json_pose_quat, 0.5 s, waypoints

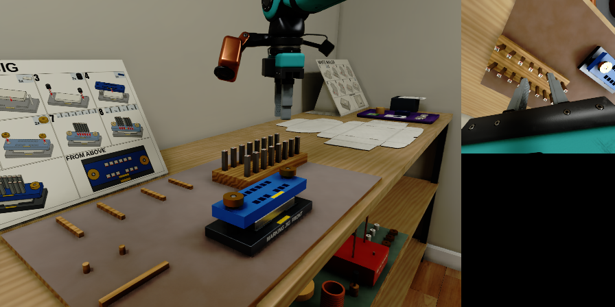R 622 -332 152, 0 1 -100, -72 70 1, 36. Camera 288 272 258, 60 -75 -28, -79 -62 -1
{"arm": {"position": [0.622, -0.332, 0.152], "rotation": [0.002, -0.389, 0.921, 0.005], "gripper": 0.036}}

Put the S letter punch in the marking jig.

{"arm": {"position": [0.690, -0.437, 0.128], "rotation": [0.000, -0.670, 0.742, 0.001]}}
